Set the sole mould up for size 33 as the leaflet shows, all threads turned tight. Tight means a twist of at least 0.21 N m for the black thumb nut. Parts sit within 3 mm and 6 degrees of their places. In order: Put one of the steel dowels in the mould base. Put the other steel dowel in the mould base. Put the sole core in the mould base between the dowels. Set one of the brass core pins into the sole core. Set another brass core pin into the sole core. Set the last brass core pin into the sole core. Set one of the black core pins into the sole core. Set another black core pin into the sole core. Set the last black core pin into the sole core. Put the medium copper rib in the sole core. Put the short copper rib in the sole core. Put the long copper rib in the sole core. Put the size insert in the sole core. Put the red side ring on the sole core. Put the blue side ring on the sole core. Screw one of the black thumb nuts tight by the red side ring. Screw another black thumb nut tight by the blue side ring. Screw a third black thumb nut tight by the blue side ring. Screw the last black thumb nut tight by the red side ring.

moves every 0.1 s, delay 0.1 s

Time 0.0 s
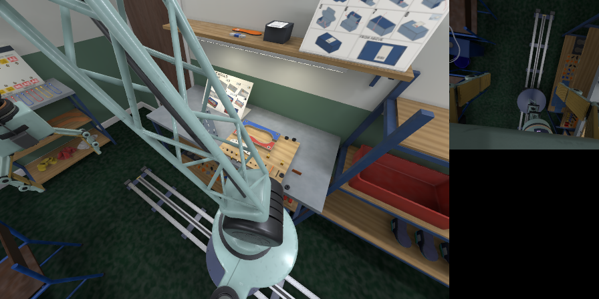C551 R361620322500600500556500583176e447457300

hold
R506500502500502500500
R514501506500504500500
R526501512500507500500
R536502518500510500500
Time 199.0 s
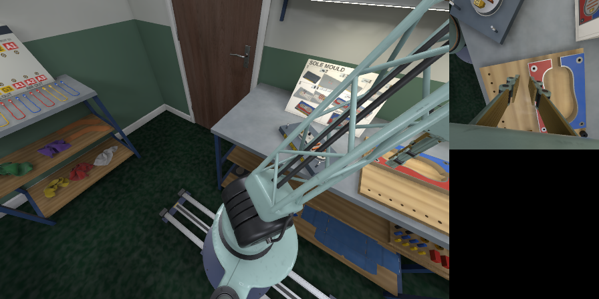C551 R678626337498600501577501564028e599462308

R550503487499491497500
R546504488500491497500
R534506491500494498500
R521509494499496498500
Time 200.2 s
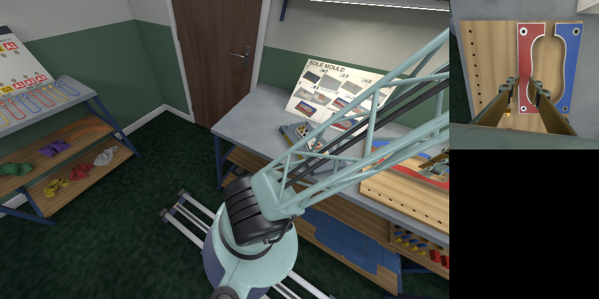C551 R702629330500600500566500575037e613471306

hold
hold
hold
hold
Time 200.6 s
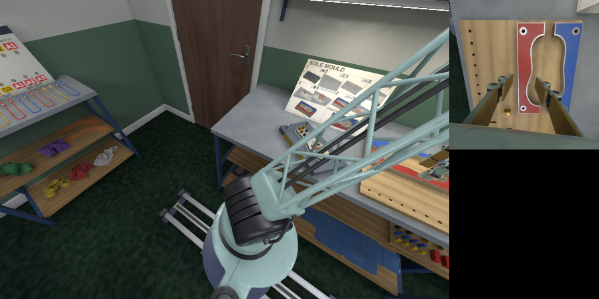C551 R702629330500600500566500575066e613471306

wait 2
R500509500
R500517501
R500521501
R499517500
R500510500
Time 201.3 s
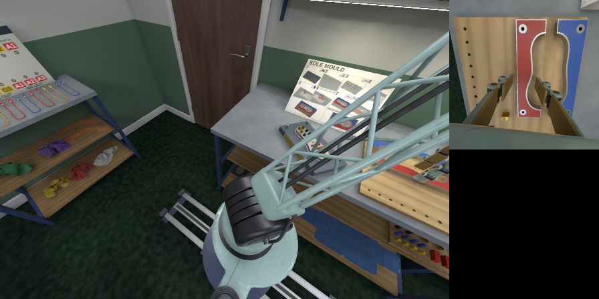C551 R702636331500600500566500575066e617474308

hold
hold
hold
R500500499500501500460
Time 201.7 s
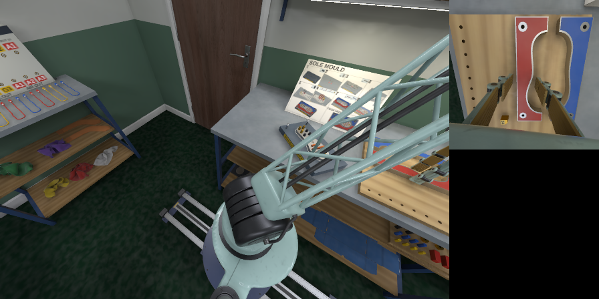C551 R702637331500600500566500575066e617474308

R500500499500501500460
R500500500500500500460
R500500501500500500460
R500500500500500500460
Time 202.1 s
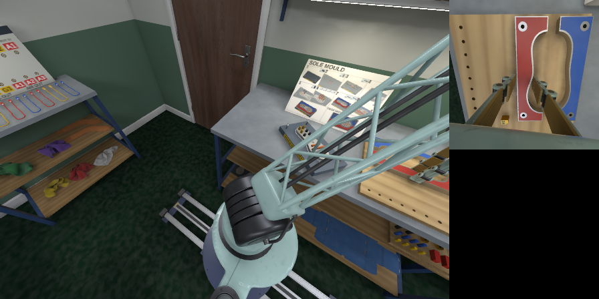C551 R702637330500600500567500574045e617474308

R500500500500500500490
R500500500500500500490
R500500500500500500490
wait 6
R498490501
R493481503500501500500
R478478508501504500500
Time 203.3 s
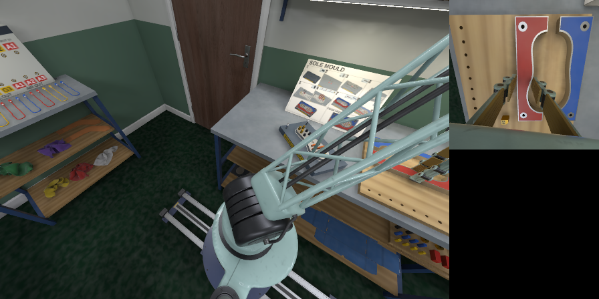C551 R701636331500600500567500574045e614472308

R462481513501507500500
R452484517500508501500
R450486519500509502500
R450489518500509503500
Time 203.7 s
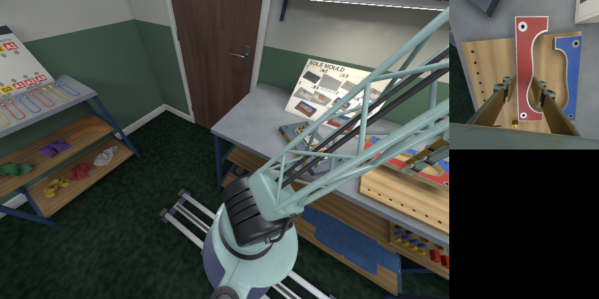C551 R684629337502600500575499566045e599462309

R450488517501509503500
R450488518501509502500
R450488518501509502500
R449489519501508503500
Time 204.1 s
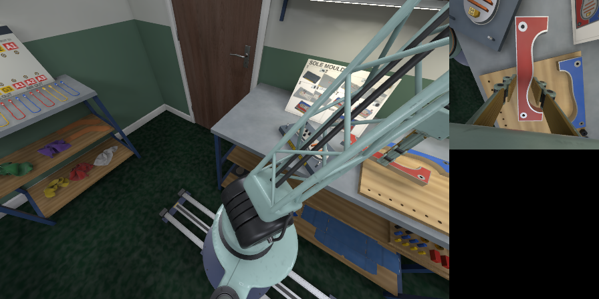C551 R662625344503600499584498554045e583455311

R449489518501508503500
R450489518501509503500
R450488518501509503500
R450488518502509503500
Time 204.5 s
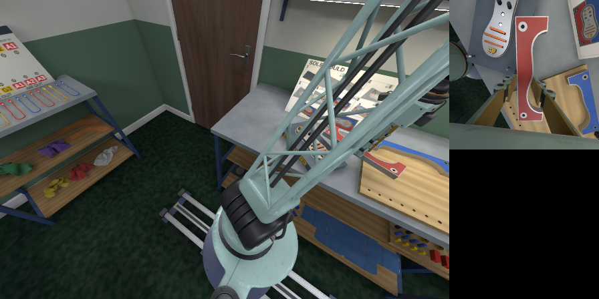C551 R640621352502600499591499541045e568449312

R450488518502509502500
R450488519501509502500
R450489519501509503500
R449489518501508503500
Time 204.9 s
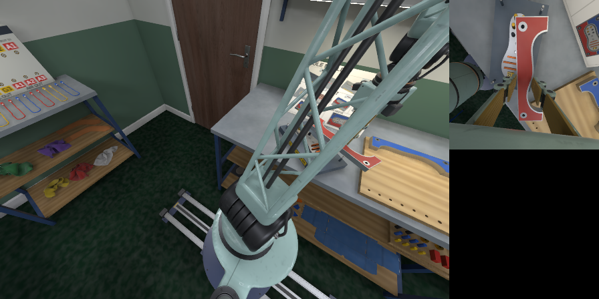C551 R618617360502600499596498527045e553445310

R451490518502508502500
R455498517502508502500
R462508514502506503500
R478515509502503503500
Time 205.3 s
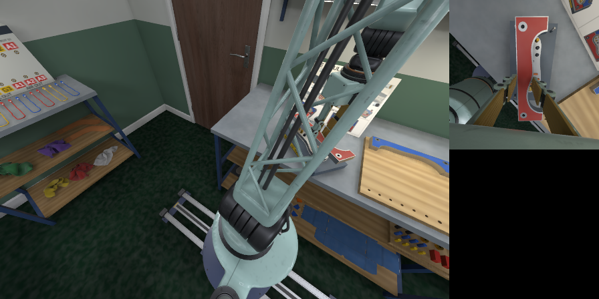C551 R598616367503600499599497514045e544443309

R492517503501501503500
R500510501
R501502500
hold
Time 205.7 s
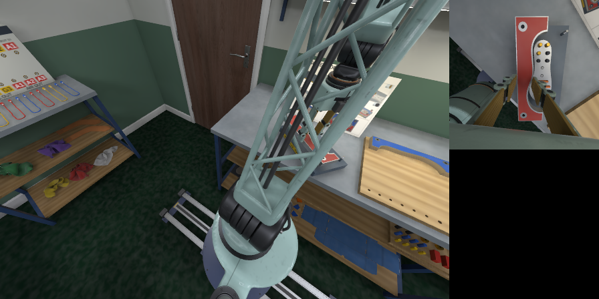C551 R593623368499600500599501513045e547445314

hold
hold
hold
hold
R500499500
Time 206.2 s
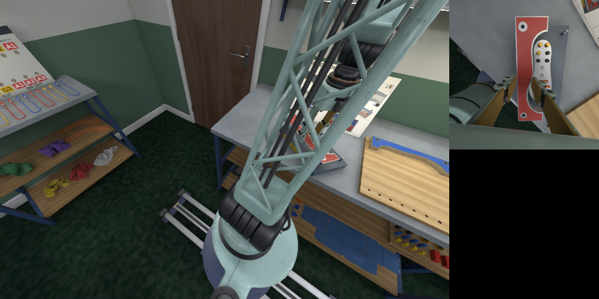C551 R594623368500600500599500513045e547444314

R500501500501501500500
R500502500
R500502500
R500503500
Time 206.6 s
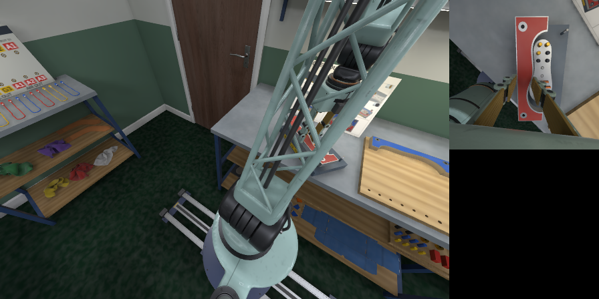C551 R594624368500600500599500512045e548445315

R500503500
R500503500
R500502500
R500503500
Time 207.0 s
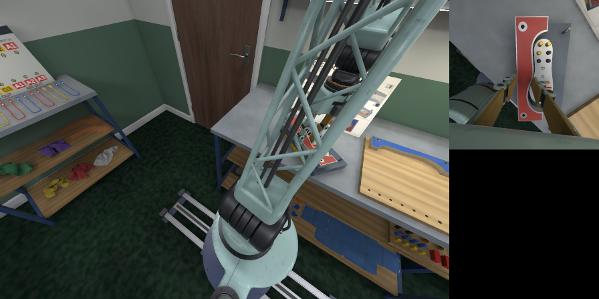C551 R594627368500600500599500512045e550446317

R500503500
R500503500
R500502500
R500502500
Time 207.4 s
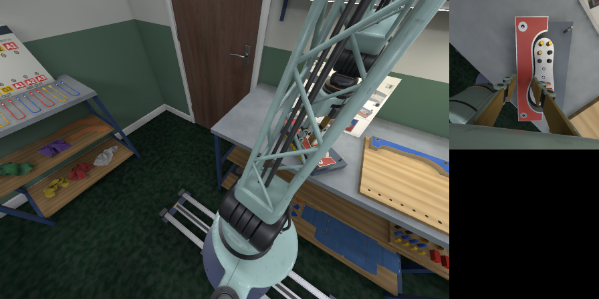C551 R594629368500600500599500512045e551446319

R500503500
R500503500
R500503500
R500502500
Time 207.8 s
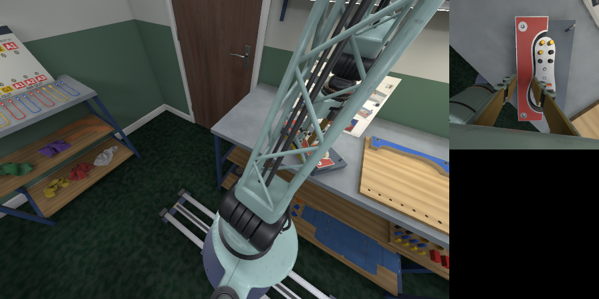C551 R594632368500600500599500512045e553447321

R500502500
R500501500
hold
R500497500
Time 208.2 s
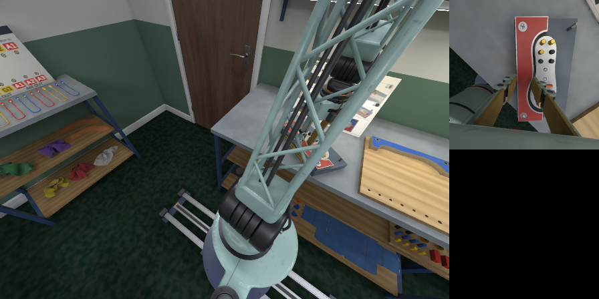C551 R594633368500600500599500512045e554448322

hold
hold
hold
hold
hold
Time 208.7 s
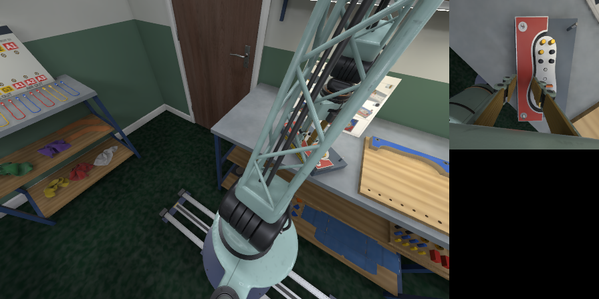C551 R594633368500600500599500512045e554448322

R500500500500500500510
R500500500500500500506
hold
hold
hold
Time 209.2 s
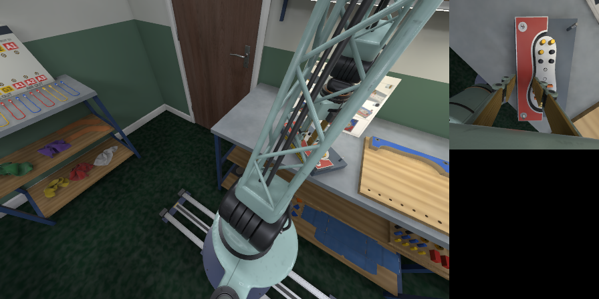C551 R594633368500600500599500512051e554448322

hold
R500490500
R504481499500499500500
R520481498500495500500
R539489498500492500500
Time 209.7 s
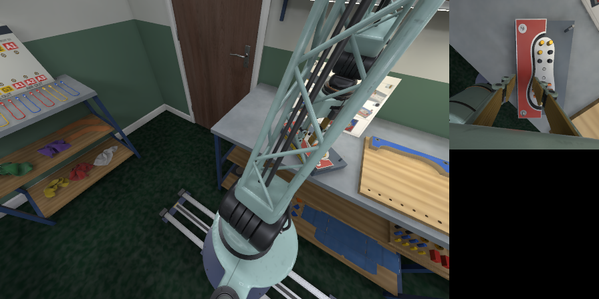C551 R595628368500600500599500513051e552446317

R550496497500490500500
R553499497500489499500
R554501497499489499500
R554502496499489498500
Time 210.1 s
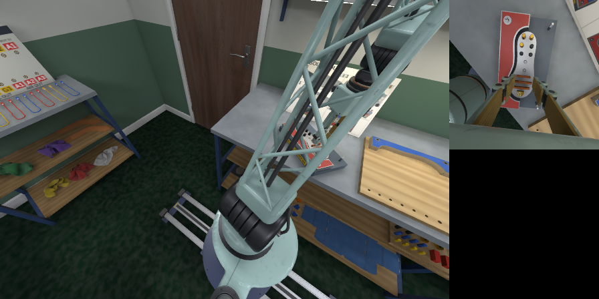C551 R619626367498600501595502531051e564449319

R554502496499489498500
R554501497500488498500
R554501497500488498500
R555501496500489497500
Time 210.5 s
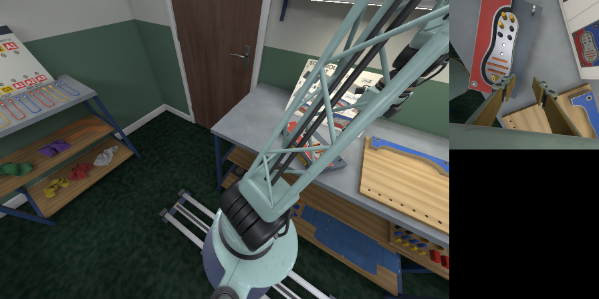C551 R640626366498600501589502545051e578455320

R555502497499489497500
R554501497499489498500
R554501497500489498500
R555501496500488497500
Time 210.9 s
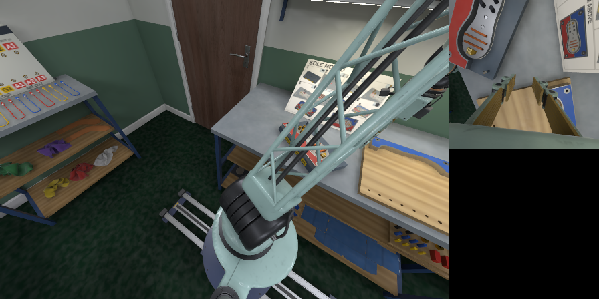C551 R663626365497600500581502559051e592462322

R554502496500488497500
R554502497500489498500
R555502496500489498500
R555502496500489498500
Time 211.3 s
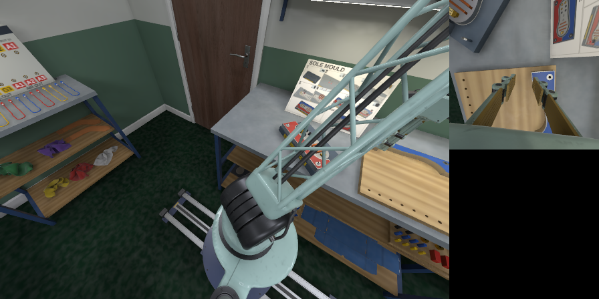C551 R686626363497600500569502572051e607470323

R554502496500488497500
R554501497500488497500
R552501497500489498500
R549503497501490498500
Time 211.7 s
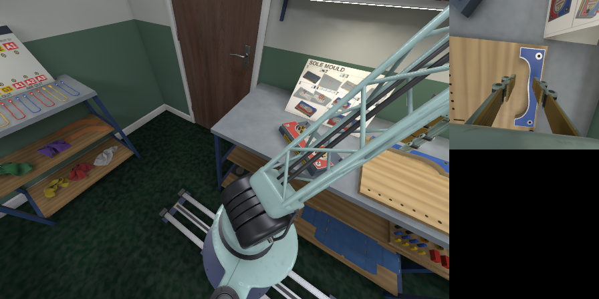C551 R710626362498600500555501583051e621481323

R536506498501493497500
R521508499500496497500
R509506500
R503503500500499498500
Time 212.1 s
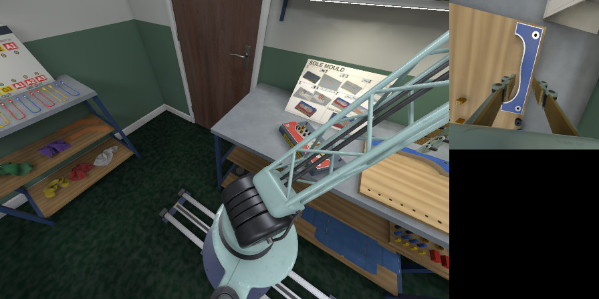C551 R723629361498600500547501588051e628488323

hold
hold
R500500500500500499508
hold
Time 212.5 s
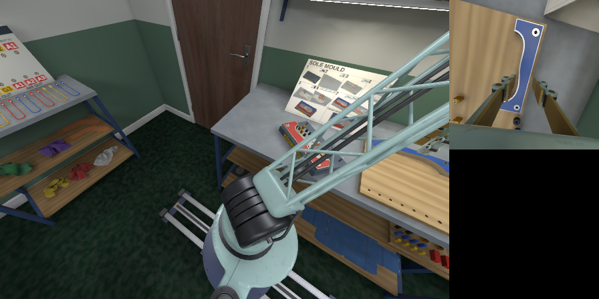C551 R723629361500600500547500588051e627487323

hold
hold
hold
hold
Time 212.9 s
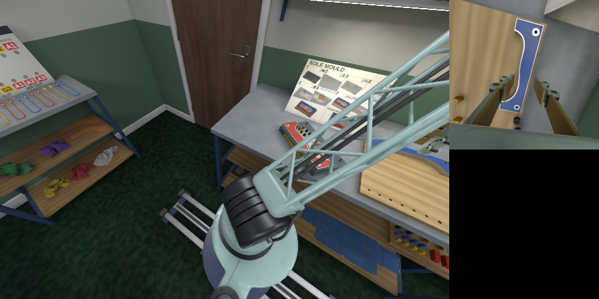C551 R723629361500600500547500588059e627487323

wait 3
R500509500
R500517500
R501520501
R500516500
R500510500
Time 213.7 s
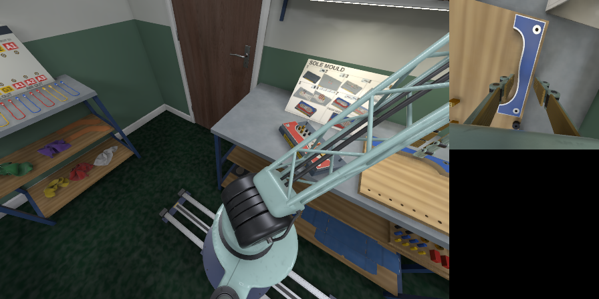C551 R723636361500600500547500588059e630490325

hold
hold
R500500500
R500501500500500500460
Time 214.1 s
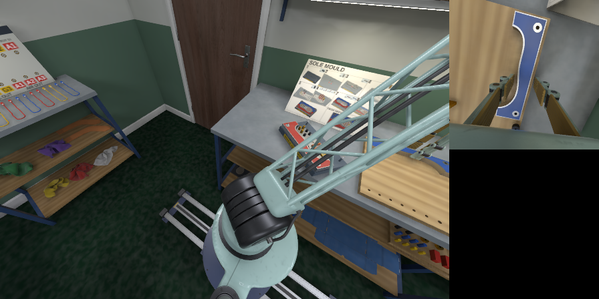C551 R723637361500600500547500588059e630490325

R500500500500500501460
R500500500500500501460
R500500500500500500460
R500500500500500499490
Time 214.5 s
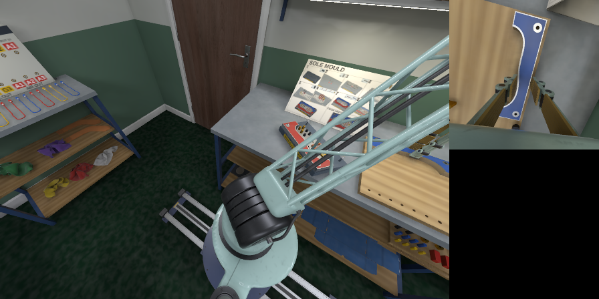C551 R723637361499600500547500588039e630490325

R500500500500500500490
R500500500500500500490
hold
hold
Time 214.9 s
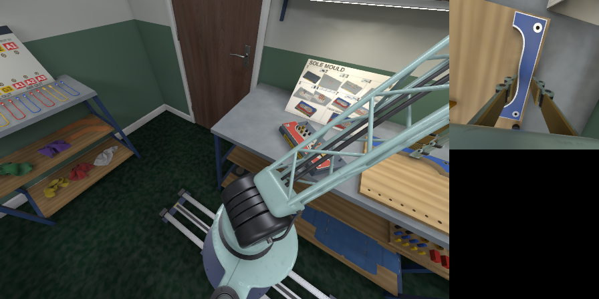C551 R723637361500600500547500588038e630490325

hold
hold
R500491500
R498482500500501500500
R492472499500502500500
